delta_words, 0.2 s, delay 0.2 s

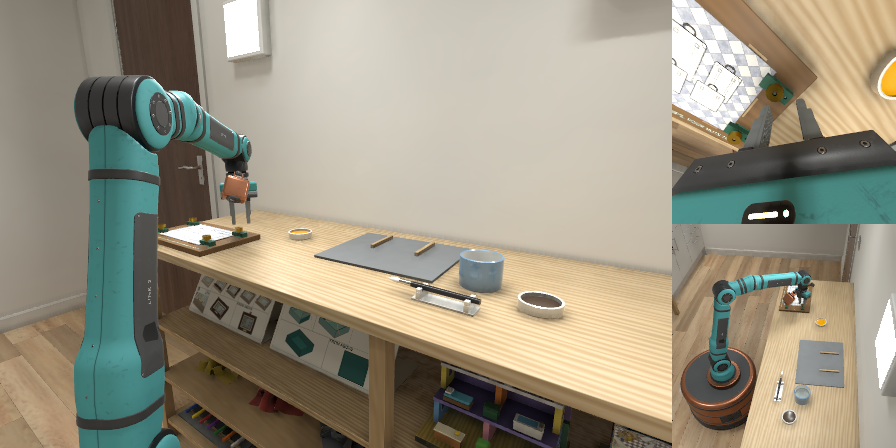R -310 266 1193, 1 100 -2, 96 0 28, 34. Base. Camera 1180, 0 23 97, 100 2 0

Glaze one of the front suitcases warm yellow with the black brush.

R right 83 up 6 near 76 tipnear 6 ccw 33 tipright 4 B500500500
